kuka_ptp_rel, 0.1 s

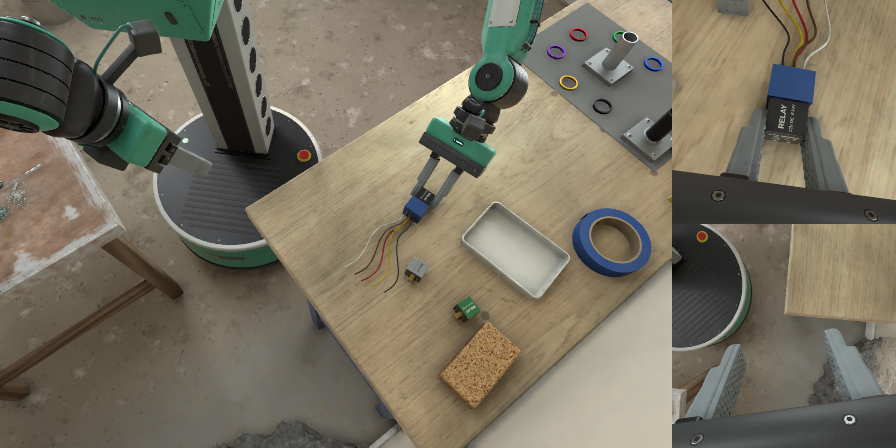R joints 98 0 -82 88 -65 81 -61, 430 199 1057, -29 28 -92, 51 86 10, 62. L joints 61 121 -97 122 141 -24 106, 341 542 867, 62 -35 -70, -50 -87 0, 27. Torso joints 576. Camera 709 441 1526, -41 -6 -91, -15 99 0

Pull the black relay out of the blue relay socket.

R: PTP_REL {A1 -0.51, A2 -0.54, A3 -0.05, A4 -0.11, A5 -0.23, A6 -1.24, A7 1.12}
L: PTP_REL {A1 -0.87, A2 1.01, A3 2.21, A4 0.81, A5 -0.10, A6 -1.25, A7 1.04}
L: GRIP(0.3)
